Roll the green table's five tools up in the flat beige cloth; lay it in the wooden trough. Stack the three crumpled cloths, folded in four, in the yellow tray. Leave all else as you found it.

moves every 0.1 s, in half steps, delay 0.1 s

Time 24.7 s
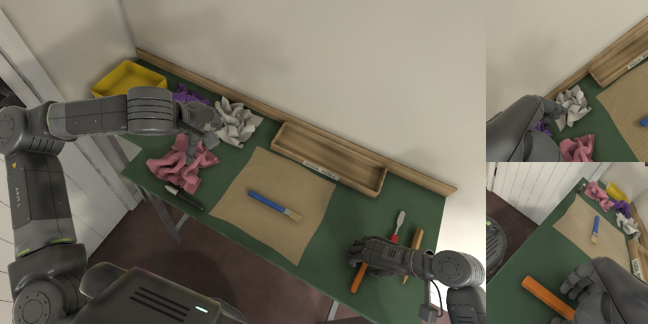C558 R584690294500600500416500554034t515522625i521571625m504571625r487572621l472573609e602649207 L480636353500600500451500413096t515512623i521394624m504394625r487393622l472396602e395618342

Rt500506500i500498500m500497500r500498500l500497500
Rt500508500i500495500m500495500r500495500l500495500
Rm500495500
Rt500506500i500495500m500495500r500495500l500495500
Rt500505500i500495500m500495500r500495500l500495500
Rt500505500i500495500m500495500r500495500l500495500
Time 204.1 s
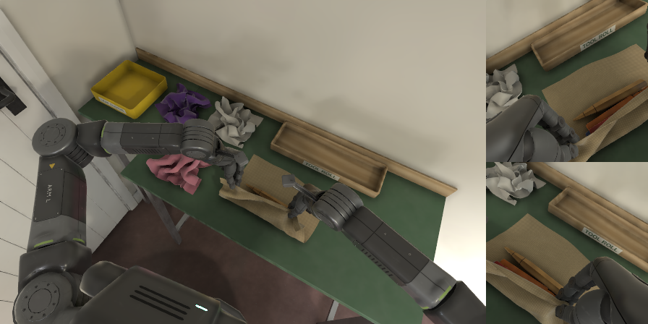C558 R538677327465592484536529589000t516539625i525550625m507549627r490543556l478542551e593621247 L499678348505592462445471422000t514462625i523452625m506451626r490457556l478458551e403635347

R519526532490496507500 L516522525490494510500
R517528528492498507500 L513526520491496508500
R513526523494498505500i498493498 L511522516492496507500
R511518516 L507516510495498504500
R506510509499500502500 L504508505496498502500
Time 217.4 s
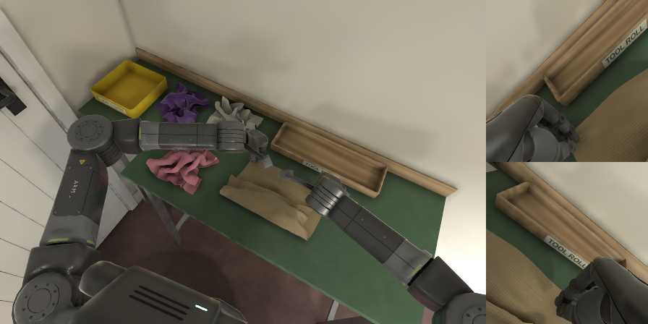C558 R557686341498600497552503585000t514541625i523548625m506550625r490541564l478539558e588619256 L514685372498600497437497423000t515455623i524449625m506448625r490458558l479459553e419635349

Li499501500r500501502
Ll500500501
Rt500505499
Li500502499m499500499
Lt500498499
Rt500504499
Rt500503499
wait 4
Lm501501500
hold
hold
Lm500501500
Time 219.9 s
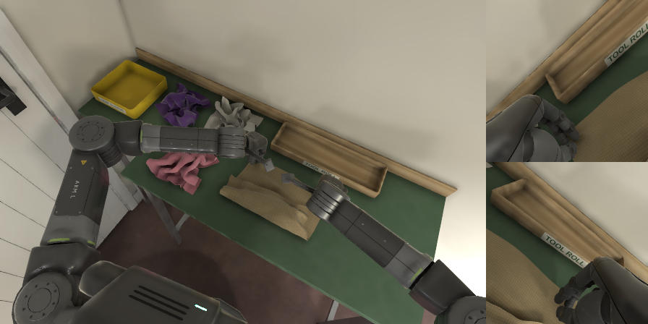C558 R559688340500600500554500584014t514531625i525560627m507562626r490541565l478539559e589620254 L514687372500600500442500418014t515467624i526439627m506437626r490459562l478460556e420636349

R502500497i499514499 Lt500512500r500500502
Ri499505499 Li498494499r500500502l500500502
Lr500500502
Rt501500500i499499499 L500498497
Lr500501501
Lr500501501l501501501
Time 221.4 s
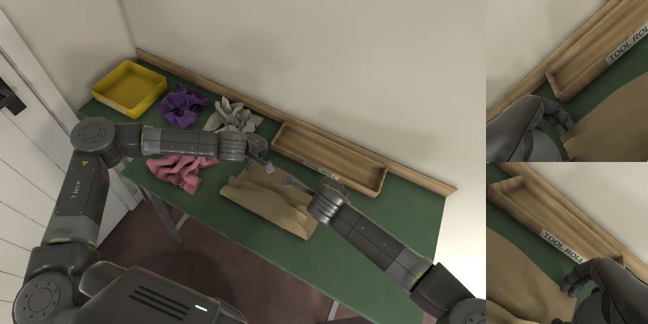C558 R560690340501600500554499584036t515521624i524572625m506572625r490541566l478539559e589621254 L514689372501600500443501418037t515479624i524427625m506427625r490460566l479461559e420637349

R498508499 L500508497
Lm501500500
R500502497 L498502499t501499500
Li500501500
Lt501499501
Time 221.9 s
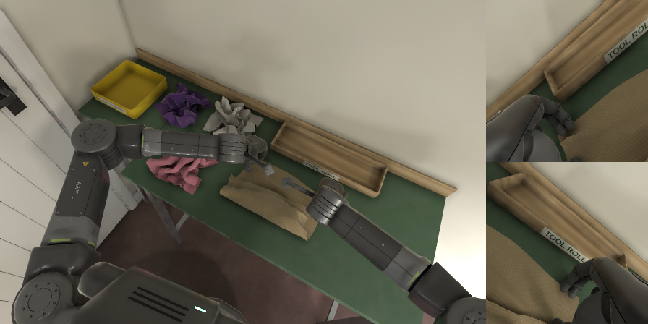C558 R560691340500600500554500584036t515521624i524572625m506572625r490541566l478539559e589621254 L514691372501600500443501418037t514479624i524427625m507428625r490460566l479461559e420638349

hold
Rt500505500i500496500m500494500 Lt501495500i500505500m500505500
Rt500510500i500490500m500490500 Lt501493500i500510500m500511500
Rt500504499i500499500m500499499r500500499 Lt500494500i500505500
Rt501509499i500497500m500497499r500500498l501500499 Lt500495500i500505500m500505500
Rt501513497i499496499m500495498r500500497l501500497 Lt500494500i500503500m500502500
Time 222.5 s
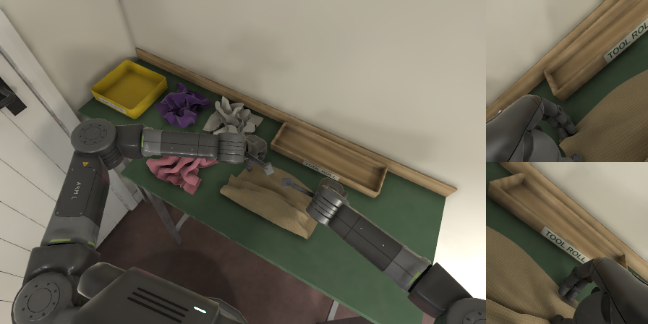C558 R560691340500600500554500584025t515527624i524567625m506567625r490541566l478539559e589621254 L514690372501600500443500418024t515475625i524435625m507437625r490460566l479461559e420638349

Rr500500497
Rt500508498r500500497 Lt501495499m500502500
Rt500504499i500497500m500497500r500500497l501500498 Lt501491498i499504499m499505499r500500498l500500499
Rr500500497l501501498 Lt501488497i499506499m499507498r500500497l500500497
Ri500498500l500500498 Lt501491498i499505499l501500497
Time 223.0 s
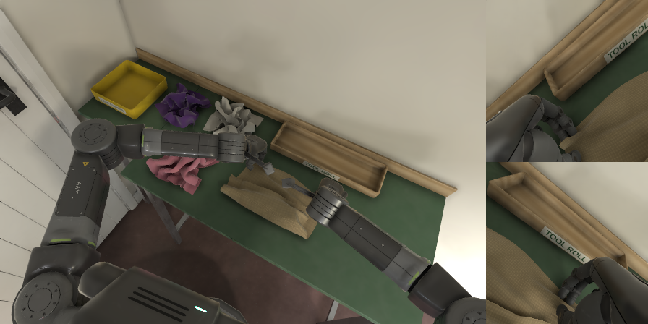C558 R560691340500600500554499584006t516540622i523561624m506560624r490540561l479540556e589622254 L514691372501600500443500418013t515468624i523440625m506441625r490460565l479461559e420638349

Rt500502500i500497500m500498500r500500497l500500498 Lt500496499r500500497
Rl500500498 Lt500501500m500500501r500500497l501499498
Rr500501497l500501498 Lt499503501i501499500l500500498
Rt500499501 Lr500499498l500499498
Rt500497501i500501500l500501499 Lt500503501i501499501r500499500l500499500
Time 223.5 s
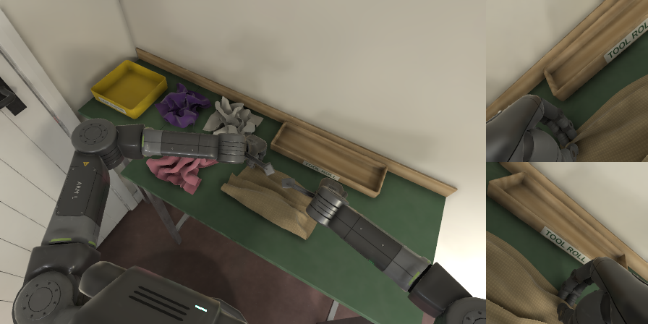C558 R560691340501600500554499584002t516541622i523558624m506558624r490541557l479541552e589622254 L514691372501600500443501418005t515463623i524443624m506445624r490459560l479460554e420638349

Rt500496502m500501501r499501500l500500501 Ll500500501
Rr499501502 Lt500502501r500500502l500501502
Rr500500502l500500502
Rt500498501i501501501r500500503l501499502 Lr500500502l500500502
Rt500501500i500499501m500499500l501499502 Lt500497500i500501500m500502500
Rt500506498i500497500m500496499r500500501l501500501 Lt500493498i499503499m500504499r499500499l500500499
Rt500509497i499495499m500495498r500501498l500501498 Lt501489497i499505498m500506498r499500497l500499498
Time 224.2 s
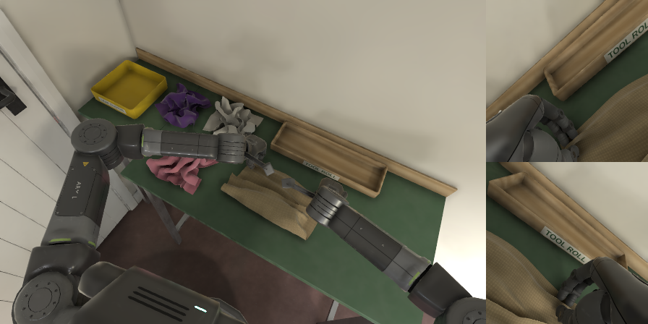C558 R560691340500600500554499584004t516539623i523558625m506558624r490542560l479540555e589621254 L514691372501600500443501418004t515464624i524444625m506445625r490459563l479460557e420638349

Rm500495498 Lt501490497i499505498l501499498
Rr500501497 Lr500500497l501499498
Rt500505498i500497499r500501497l500501498 Lr500499497l501499498
Lm500504498
Li499504499r500499498l500500498
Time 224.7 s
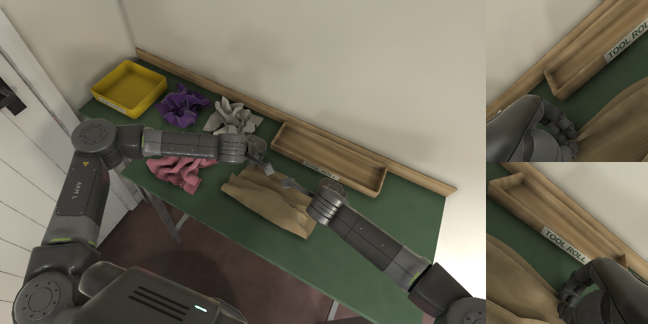C558 R560691340500600500554499584000t516543622i523556624m506555623r490543557l478541552e589622254 L514691372501600500443501418000t516459623i523446624m506447624r490459559l479459554e420638349

Lr500499498l500500498
hold
R497494498 L498494496l500499499
R496488495 L495488494r500499499
R494480491 L494476491
R494474488503498500500e500480490 L493468487503500500500
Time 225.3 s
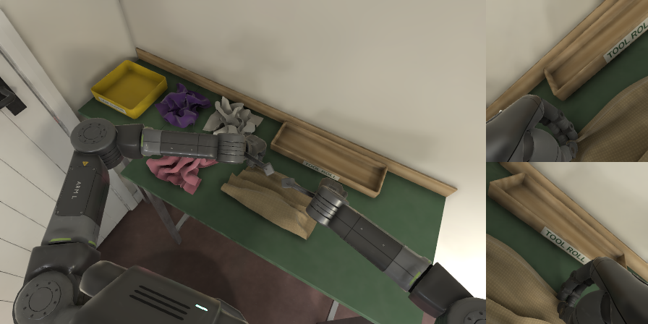C558 R559689339501600500554500584000t516543622i523556624m506555623r490543556l478542551e589621254 L513689371501600500443501418000t516459623i523446624m506448624r490457556l478458551e419637349

R491472486504496498500e500480490 L492466484504500498500
R489474484505496496500e504490488 L489470484505500496500
R491484486505496496500e504498491 L491478488505500496500
R495486494 L493482492
R496492495
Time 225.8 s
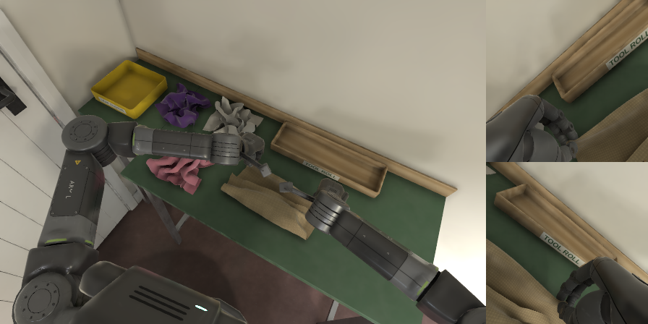C558 R557684336503600504551495586000t516543622i523556624m506554623r490543556l478542551e590617251 L512683368503600504443505418000t516459623i523446624m506448624r490457556l478458551e416635349

hold
L500498497
hold
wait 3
R496494495501498498500 L498494493501498498500
R493490490504498498500 L493488487504498498500
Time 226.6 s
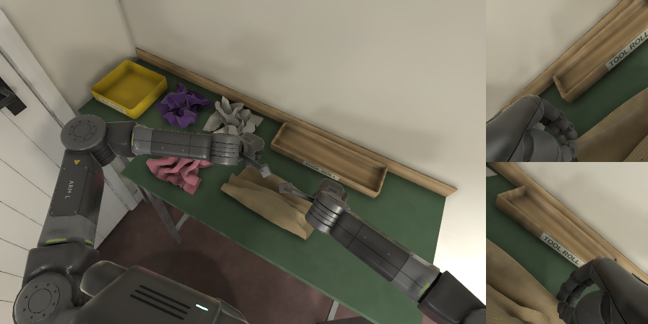C558 R557684336503600504551495586000t516543622i523556624m506554623r490543556l478542551e590617250 L511682368503600504444505417000t516459623i523446624m506448624r490457556l478458551e416634349

R491484483504498498500 L487480477504496498500
R489482479504498498500 L483476472505496496500e490484497
R487480475507498498500 L483476469505496496500
R484482475508498496500 L481480468505496496500
R484488475508498496500 L480484467506496495500
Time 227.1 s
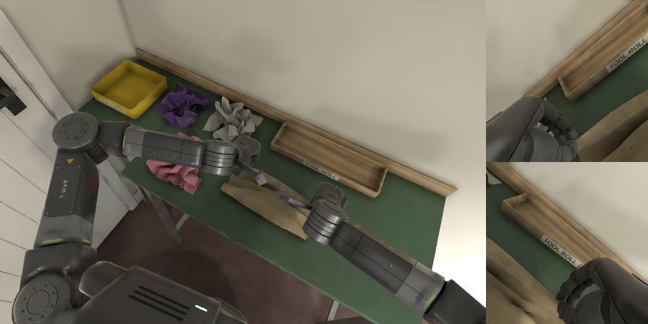C558 R554680331505599509549489587000t516543622i523556624m506554623r490543556l478542551e592616247 L508678361506599509447510416000t516459623i523446624m506448624r490457556l478458551e413632349

R485492476510496497500 L480486464508496493500
R487496475511496496500 L480492464509498492500
R485498473511498496500 L480498464509498492500
R485502473512498494500 L480504464510498490500
R485504473514496495500e504508491 L480508464510498490500
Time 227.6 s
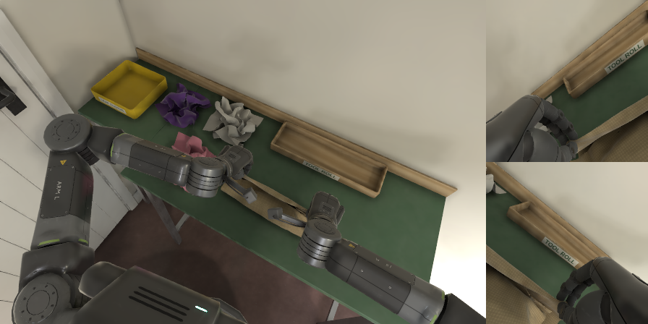C558 R551679326508598518547481586000t516543622i523556624m506554623r490543556l478542551e593616244 L504676354512598516450520416000t516459623i523446624m506448624r490457556l478458551e409632348

R487508475515496494500e506510492 L480516464512498491500
R488510476515498494500e505514496 L480518467513498490500
R489512479515498494500e506518499 L482520471513498490500
R489510481515498494500 L485520473512498491500
R491508486512498494500 L490516480509500492500
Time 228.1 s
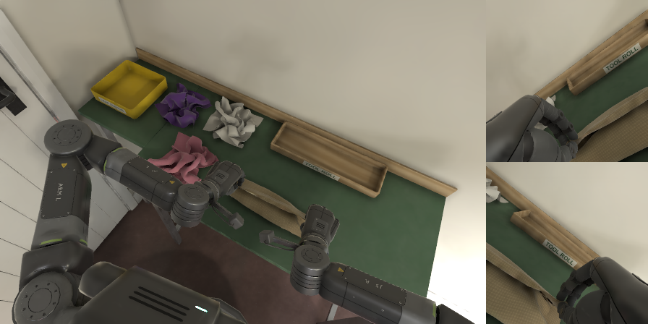C558 R548682321512594531543467584000t516543622i523556624m506554623r490543556l478542551e595620242 L499680347520594527453533418000t516459623i523446624m506448624r490457556l478458551e406637348

R493506490508498496500 L494512485506500495500
L496504492
L498500496
hold
hold
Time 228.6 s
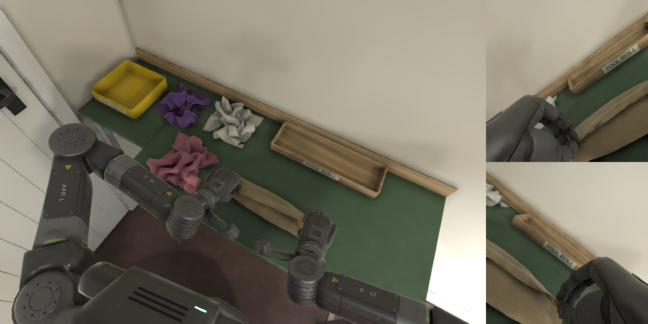C558 R548683319514593535541462583000t516543622i523556624m506554623r490543556l478542551e595622243 L498682344523593530455537419000t516459623i523446624m506448624r490457556l478458551e406640348

hold
hold
R498498499
hold
hold
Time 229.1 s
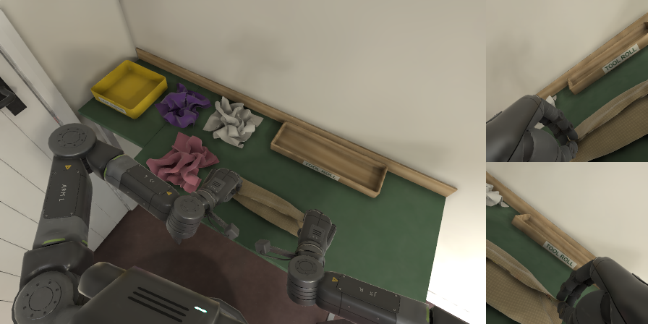C558 R547683319514593535541462583000t516543622i523556624m506554623r490543556l478542551e595622243 L498682344523593530455537419000t516459623i523446624m506448624r490457556l478458551e406640348

hold
R498500496 L498500496501500498500
R496502495501500498500 L496504495e500498500
R494506491 L494508491501500498500
R491508488504500498500 L494508488504500498500
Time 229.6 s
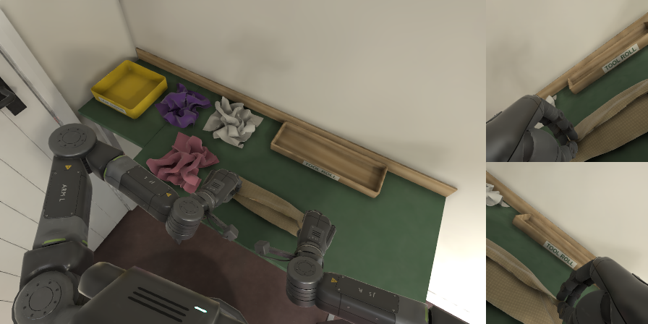C558 R547683319514592536541462583000t516543622i523556624m506554623r490543556l478542551e595622243 L498683344523592530455538419000t516459623i523446624m506448624r490457556l478458551e406640348

R493508487504500498500 L493510487
R494506488 L494508488504500498500
R496504492501500498500 L496506492
R498504493 L498504493
R498502496
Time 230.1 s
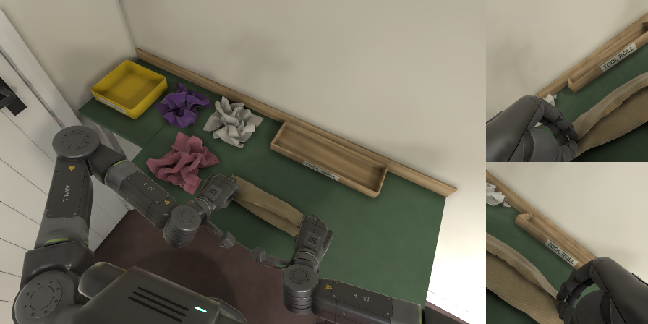C558 R546686317516591537540460582000t516543622i523556624m506554623r490543556l478542551e595625244 L497686342525591533455541420000t516459623i523446624m506448624r490457556l478458551e407643348

hold
L498498499
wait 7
Rt500504499m500498500 Lm500503499
Rt500498501i500501500m500502501r500499502l501498502 Lt500500499i500499500m500498500r500500503l501502502
Rt499491502i500505501m500507502r500498507l501498506 Lt499507501i501493501m500492501r500503505l501503504
Rt499488502i501507501m500508501r500498508l501498507 Lt499510502i501491501m500490501r500503509l501502507
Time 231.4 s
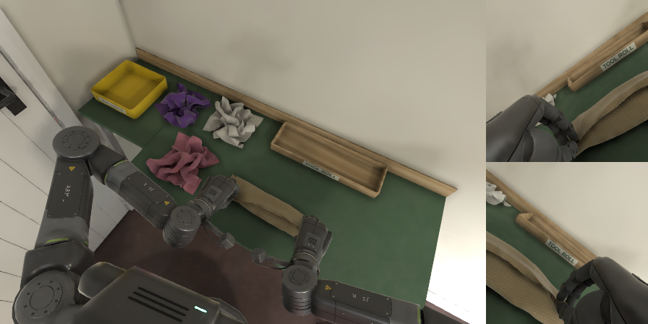C558 R546686316516591537541460582001t516541623i523557624m506556624r490542559l479540553e595625244 L497686341524591533455541420000t516460623i523445625m506446624r490458558l479460553e407643348

Lm500491501r500502507l500501506
Ri500503500r500499504l500499504 Lm500496501
Ri500501500r500500502l500500502 Lt500502500r500500502
Rr500500502l500500501 Ll500500501
hold
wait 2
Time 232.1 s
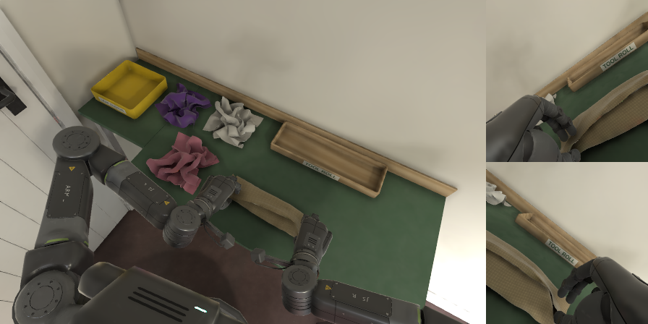C558 R546686316516591537541460582017t515531624i524563625m506563625r490541566l479539560e595625244 L497686341524591533455541420017t515469624i524437625m506437626r490460566l478461559e407643348

R496492495498500503500 L498492496496500502500
R494486491492500504500 L496486492491500506500
R494478488486500509500e497468488 L494476491486500509500
R494472491481500511500 L495470494481500511500
R496466495477500513500 L497466500477500513500
R500466500477500513500 L500466507477500513500
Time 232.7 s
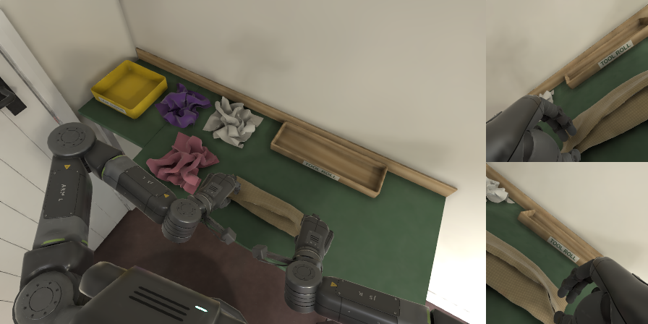C558 R545682314510596527543471586017t515531624i524563625m506563625r490541566l479539560e595618241 L496681340518596522453529416017t515469624i524437625m506437626r490460566l478461559e406637348

R504470505479502511500 L505470514479500511500e494468498
R507476508481502511500 L505476519481500511500e497472498
R506482509486502509500 L507482518487500507500
R505488506491502506500 L504488511489500504500
L502492504
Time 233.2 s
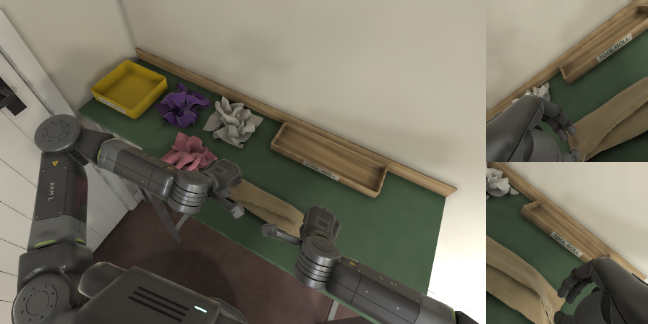C558 R545676315501599512546489588017t515531624i524563625m506563625r490541566l479539560e594614239 L496676343510599507451511413017t515469624i524437625m506437626r490460566l478461559e405632347

R500496500499500502500
L498498499
R500498497
hold
hold
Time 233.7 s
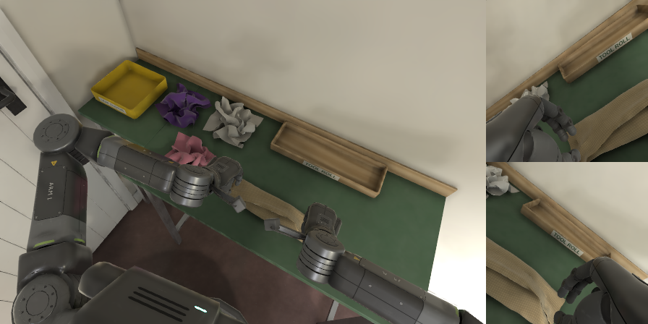C558 R545676316500599510546491588017t515531624i524563625m506563625r490541566l479539560e594613239 L496675344509599505451509413017t515469624i524437625m506437626r490460566l478461559e405631347

R504498498 L506500499t500503500i500497500m500497500
R508498499500498503500 L512500497497498500500t500505500i500495500m500494500
R516500499500498507500 L522502494496496499500t500505500i500495500
R520500497501498508500 L528502493496494499500
R522500497501498508500 L532502494494494501500
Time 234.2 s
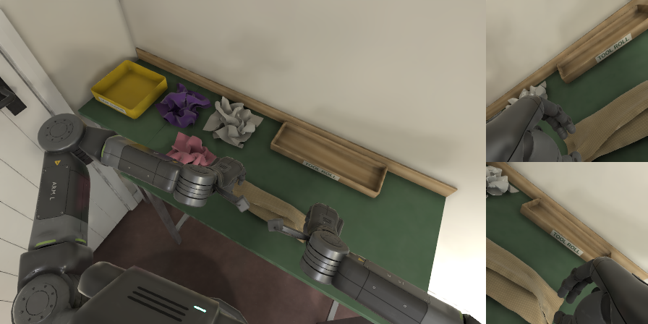C558 R548676316497599510546493589017t515531624i524563625m506563625r490541566l479539560e596615235 L500676343510600503453507412027t515474624i524432625m506432626r490460566l478461559e410632348

R520500497500498510500 L532502494494494501500
R517500498500498510500 L529506495494494501500
R517500498500500510500 L525510494496492499500
R514500498498500509500 L522514494496492499500
R510500500497500508500 L518518493497494500500
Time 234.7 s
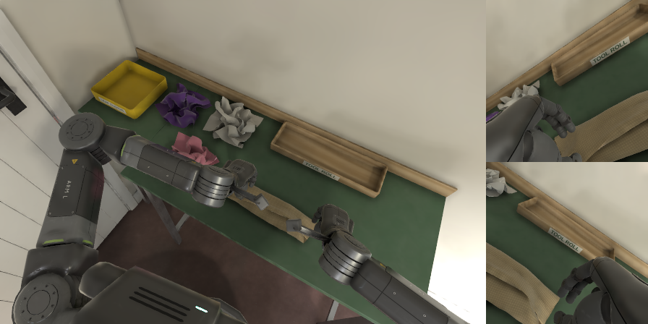C558 R552676316488599510545497589017t515531624i524563625m506563625r490541566l479539560e599618228 L507678342509600499458503409028t515474624i524432625m506431626r490460566l478461559e419633349

L512522494e519506502
R501498498500500503500 L504524498499498502500e509506502
R498498499 L500518500
L498512499
hold
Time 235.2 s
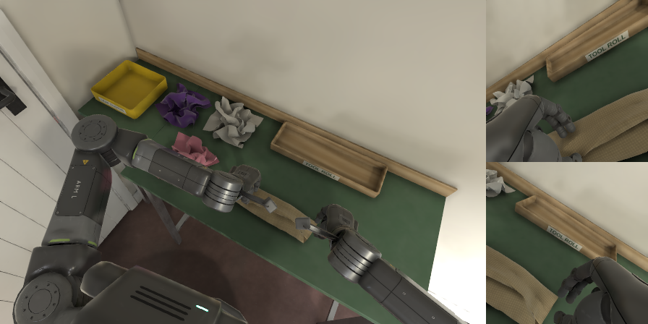C558 R554677316485598509545499589017t515531624i524563625m506563625r490541566l479539560e599619227 L510684341508600497461501408028t515474624i524432625m506431626r490460566l478461559e422635349

hold
hold
L497500500493492502500
L498502503487486507500
L499502502488488506500
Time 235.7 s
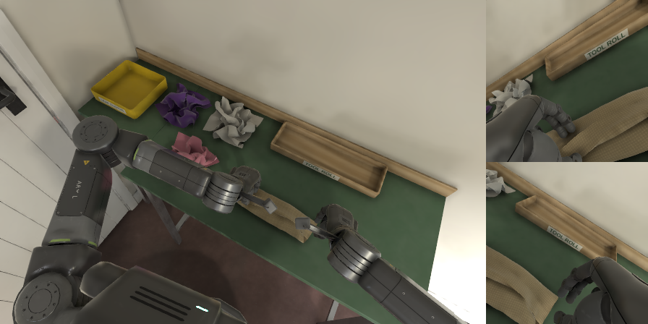C558 R553677316485598509545499589017t515531624i524563625m506563625r490541566l479539560e599619227 L509685341507600495464498407028t515475624i524432625m506431626r490460566l478461559e423635350

hold
hold
hold
L496496495504500498500t500495500i500504500m500505500
L494496491508500496500t500494500i500505500m500506500
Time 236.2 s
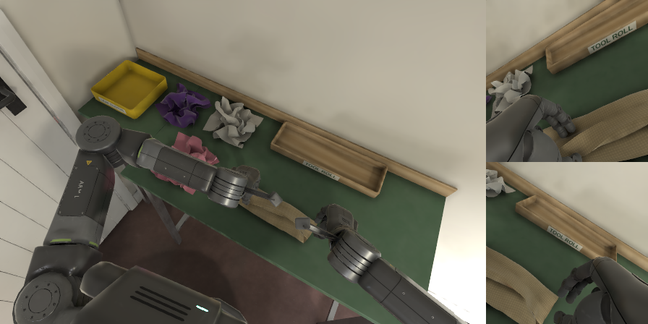C558 R553677316485598509545499589017t515531624i524563625m506563625r490541566l479539560e599619227 L509685342505599491467493406028t515474624i524432625m506431626r490460566l478461559e424635350

L494496491509500494500i500505500
L494496491510500493500t500499500i500501500m500501500
L495496494509500494500t500495499i499503500m500503499r500499499l501500499
L496496495508500496500t501493498i499504499m500504498r500500497l501500497
hold
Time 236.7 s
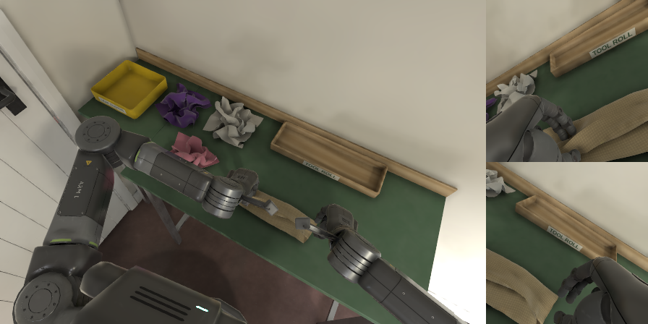C558 R553677316485598509545499589017t515531624i524563625m506563625r490541566l479539560e599619227 L509684340510600499467503406016t515468624i523437625m506437626r490460566l479461559e423636350

Lt500494498m500504498r500500497
Lr500500497l500500498
Lr500500497l500500498
Lr500500497l500499498
L498500499501500498500t501495499m499504499r500499497l500499498
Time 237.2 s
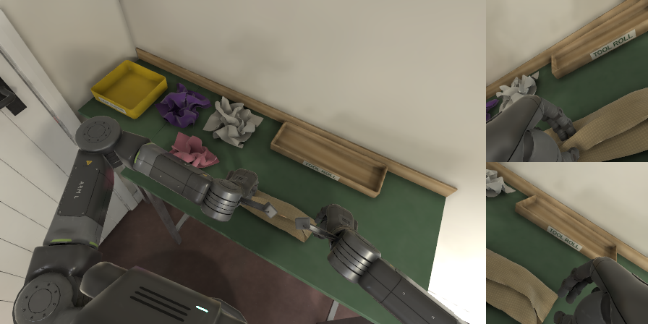C558 R553677316485598509545499589017t515531624i524563625m506563625r490541566l479539560e599619227 L509684340510599500467504406013t515467623i523440625m507437625r490460561l479461555e423636350

L497498498508500496500l500499498
L496498495513500493500l500499498
L494498491521500489500r499499499
L493498490527500485500e506504499
L494496491528500483500r499499499e508504499
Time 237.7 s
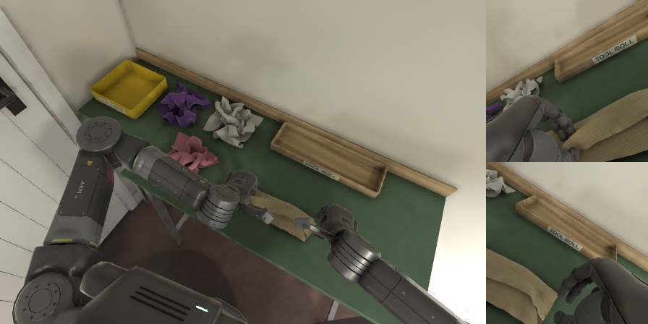C558 R553677316485598509545499589017t515531624i524563625m506563625r490541566l479539560e599619227 L508684339516598512468516407013t515466624i523440625m506437625r490459558l478459552e424637350

L496496492525500484500r500499499e508506499
L496498492519500489500i500501500m500503499
L496498495513500493500
Lt500498500
Lm500501500
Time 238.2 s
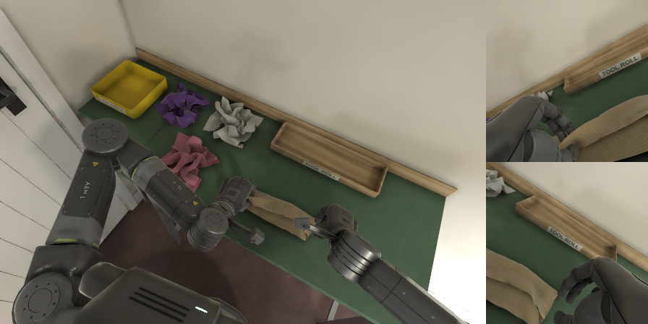C558 R553677316485598509545499589017t515531624i524563625m506563625r490541566l479539560e599619227 L508683338526593528470535411007t516462623i523441625m506441624r490458557l478459552e425638349

Li500501500
Lt500498500m500502500
Li500502500
Li500501500
Lt500502500i500499500m500499500r500500502l500500502
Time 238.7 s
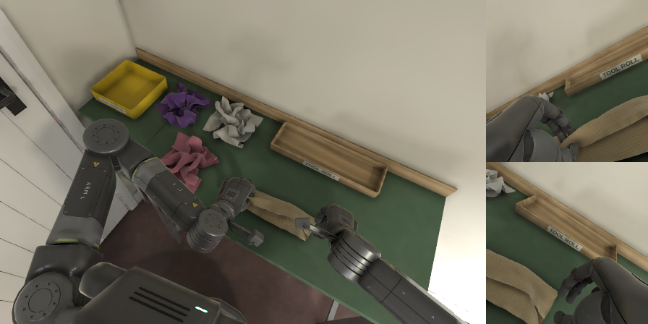C558 R553677316485598509545499589017t515531624i524563625m506563625r490541566l479539560e599619227 L508683338526592528470536411004t516461623i523442625m506443624r490458557l478459552e425638349

Lt499506501i501496501m500495501r500501504l501502505
Lt499508501i501495501m500494501r500502508l500501504
hold
Li500498500l500500502
Lr500500502
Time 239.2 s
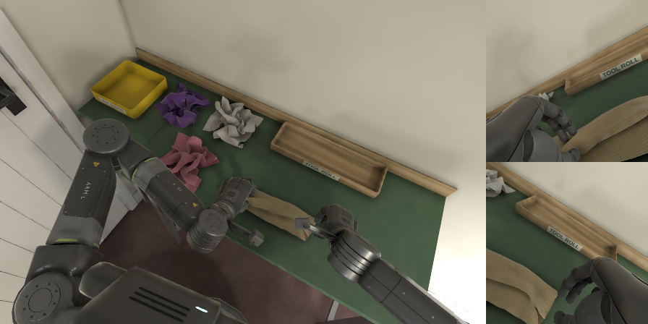C558 R553677316485598509545499589017t515531624i524563625m506563625r490541566l479539560e599619227 L508683339526592528470536411018t515469624i524437626m506437625r490460566l478460558e425638349

hold
Ll500500502
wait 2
L497496498496502502500l501501501
L496494495492504504500
L496490492489504504500
L494490491488506506500
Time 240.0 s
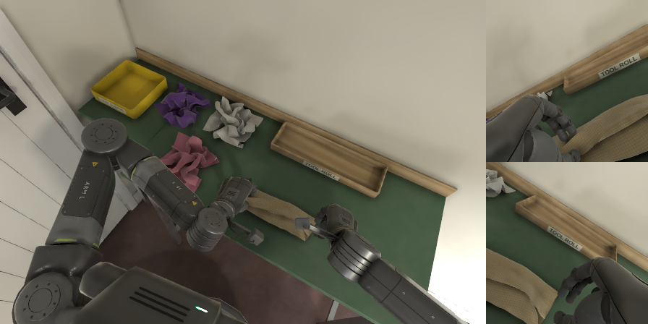C558 R553677316485598509545499589017t515531624i524563625m506563625r490541566l479539560e599619227 L508683338525594524468532411018t515469624i524437626m506437625r490460566l479461560e424637349

L494490488490506507500
L493492487494504505500
L492494484496504502500
L494496485498504503500
L494498488
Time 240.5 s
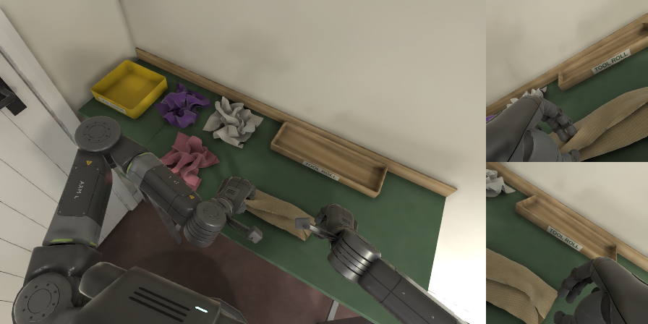C558 R553677316485598509545499589017t515531624i524563625m506563625r490541566l479539560e599619227 L507682335522596517464525410018t515469624i524437626m506437625r490460566l479461560e422636349

L496498492499502502500
L496498495
hold
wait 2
L498502499500502500500
L498504499500504500500
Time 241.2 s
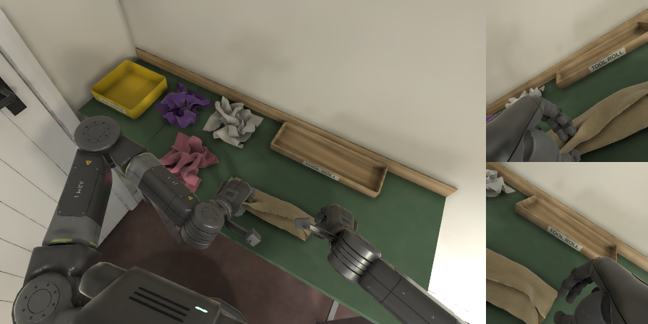C558 R553677316485598509545499589017t515531624i524563625m506563625r490541566l479539560e599619227 L506682333521596516462523411018t515469624i524437626m506437625r490460566l479461560e422636349

L497508498502508501500
L497508498502510501500
L497508498502508501500
L497504498
hold
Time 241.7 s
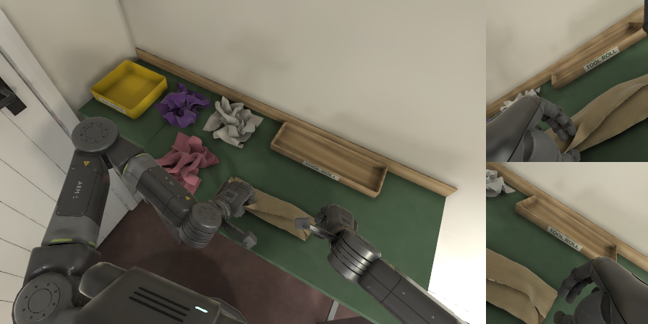C558 R553677316485598509545499589017t515531624i524563625m506563625r490541566l479539560e599619227 L506684333521597515456523413018t515469624i524437626m506437625r490460566l479461560e420637349

hold
hold
Lt500496500i500505500m500505500
Li500506500
Lt500496500i500506500m500505500
Lt500496500i500506500m500505500
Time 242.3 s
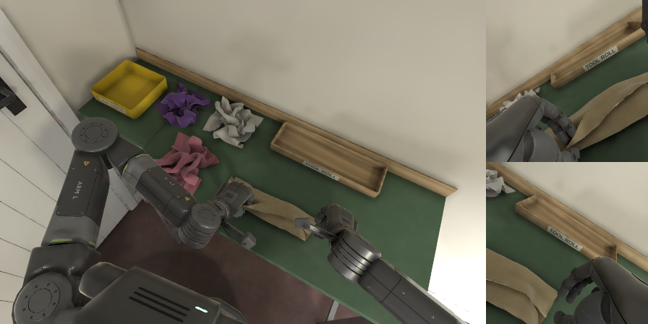C558 R553677316485598509545499589017t515531624i524563625m506563625r490541566l479539560e599619227 L506684333521597516456524413010t515466624i524442626m506441625r490460566l479461560e420637349

Lt500496500i500506500m500505500
Lt500496500i500506500m500505500
Lt500496500i500507499m500505500
Lt500496500i500507499m500505500
Lt500496500m500506500
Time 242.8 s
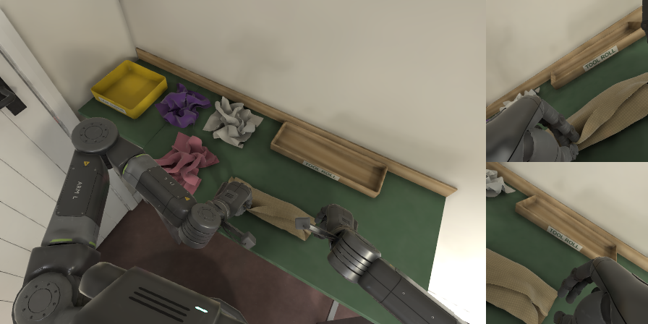C558 R553677316485598509545499589017t515531624i524563625m506563625r490541566l479539560e599619227 L506684333521597516456524413000t515461624i524449626m506448626r490460566l479461560e420637349

Lt500494500
Lt500493499m500504499
Lt501493498i499503499m500503498l500500499
Lt502488496i498505498m499506496r500500498l500499498
Lt502484494i497507497m499508495r500500497l501500497
Ll501500497
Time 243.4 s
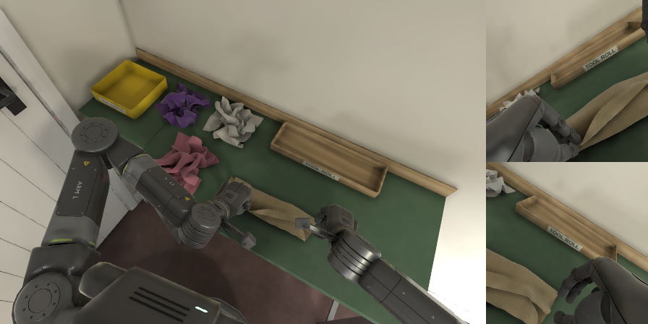C558 R553677316485598509545499589017t515531624i524563625m506563625r490541566l479539560e599619227 L506684333521597516456524413000t514460625i525452625m506451626r490460565l479461558e420637349

Lr500500497l501500497
Lr500500497
Lr500500497l500500498
Lr500500497l500500498
Ll500500498
L497500498503502500500r500499497l500499498
